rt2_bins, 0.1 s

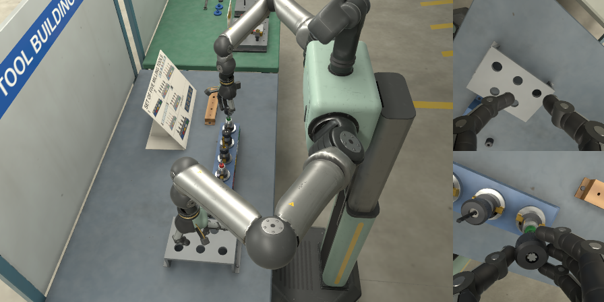R 417 -337 203, 1 0 -100, 44 -90 0, 33, tips 0 -23 144, 23 17 145, 0 28 147, -23 17 145. L 453 350 316, 1 0 -100, 85 52 1, 32, tips 0 26 145, 23 -103 129, 0 -24 146, -23 -102 129. Base. Camera 259 891 1346, 9 -65 -75, -99 -9 -5

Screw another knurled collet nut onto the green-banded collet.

0 128 128 126 128 128 128 219 128 128 128 128 128 128 128 128 128 128 128 128 128 128 128 128 128 128 190 128 128 128 128 128 128 128 128 128 128 128 128 128 128 128
